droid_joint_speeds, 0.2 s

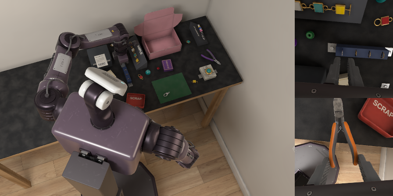R joints 12 20 -67 114 -60 -89 -101, 269 25 48, 35 6 -94, 74 -64 23, 53. L joints 83 18 -112 56 -66 8 -101, 589 167 67, 0 0 -100, -78 -62 0, 14. Torso joints 859. Base. Camera -263 -248 1521, 43 13 -90, 33 -95 2

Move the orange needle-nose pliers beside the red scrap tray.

[-0.95, -0.58, 1.26, -0.33, -0.39, -0.16, -1.06, 0.61, -0.01, -0.02, -0.01, -0.05, 0.00, 0.03, -0.02, 0.88, 0.000, 0.000, 0.000, 0.00]
